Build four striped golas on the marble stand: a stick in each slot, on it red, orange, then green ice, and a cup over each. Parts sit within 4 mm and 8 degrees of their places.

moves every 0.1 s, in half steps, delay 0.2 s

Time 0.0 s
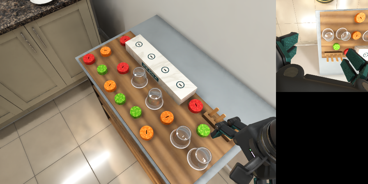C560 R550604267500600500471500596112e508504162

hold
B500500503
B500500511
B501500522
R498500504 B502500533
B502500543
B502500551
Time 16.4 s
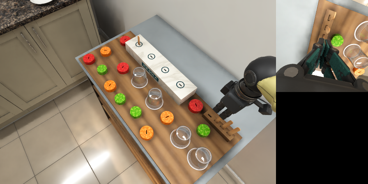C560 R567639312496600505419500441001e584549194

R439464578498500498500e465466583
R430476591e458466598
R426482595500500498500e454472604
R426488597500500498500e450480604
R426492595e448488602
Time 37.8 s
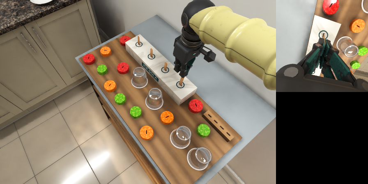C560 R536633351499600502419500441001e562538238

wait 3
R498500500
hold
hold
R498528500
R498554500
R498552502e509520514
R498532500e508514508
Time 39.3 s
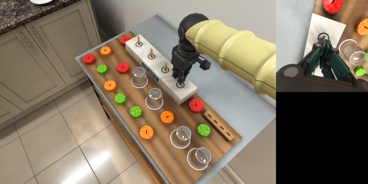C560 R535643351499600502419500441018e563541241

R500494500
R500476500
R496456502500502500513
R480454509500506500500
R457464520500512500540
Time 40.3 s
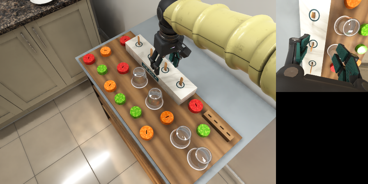C560 R514633361500600501406500467069e546533252

R390510554500560500500e397486568
R390528554500558500500e397498570
R398546550500556500500
R420570539500548500500
R445586526502538502500
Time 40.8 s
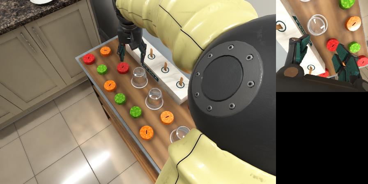C560 R484639375501600500403501522070e518531271

R471576513502524502500
R492552504502512500500e491522522
R500524500502504500500
hold
hold
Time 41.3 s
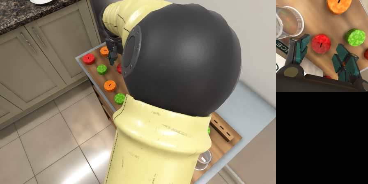C560 R476656379500600500409500542070e509537280

R500498500500500500500
R500502500
R504522498
R504540498
R502534500500502500500
R500518500
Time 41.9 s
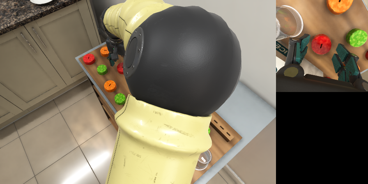C560 R477659378500600500409500542069e509538282

R498506498
R500502498500500500481
hold
R498500500
hold
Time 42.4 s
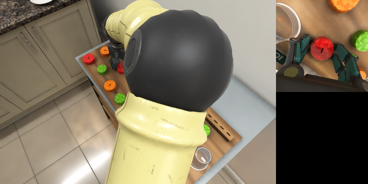C560 R477663378500600500410500543057e509539283

R498496500500498500500
R500474500500494500493
R502444500500486500504
R510414502500466500500e531480471
R524400505500448500500e549486468
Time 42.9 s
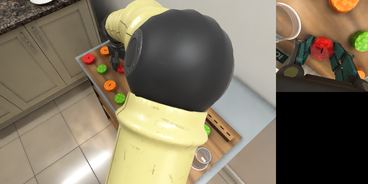C560 R477659379500600500408500540056e510537280

R542406510500436500500e557496470
R556424510498434500500e561508476
R569444515498434500500
R583462517498434500500
R595482520500438500500
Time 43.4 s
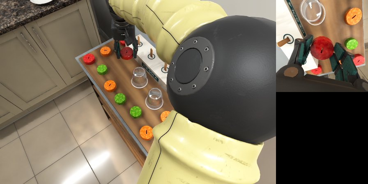C560 R487635381500600500401500487056e525537273

R597498520500444500500
R571514515500462500500e544538500
R538524508500480498500e526528503
R514518503500492498500
hold
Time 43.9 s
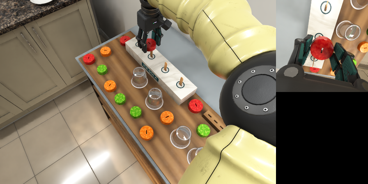C560 R509633385499600500418499443056e539547272

hold
hold
hold
R496498502
hold
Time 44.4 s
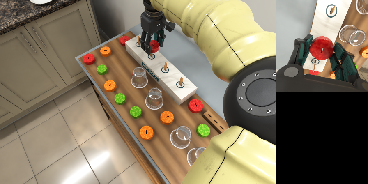C560 R510635386500600500419500441056e539547273

hold
hold
R500502500
R500504500
R498508500500502500500
R498510500
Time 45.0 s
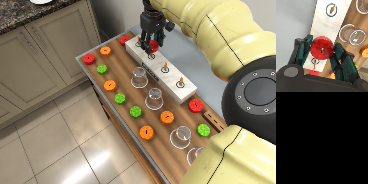C560 R510635386500600500419500441056e539547273

R500510500
R500510500
R500510498
hold
hold
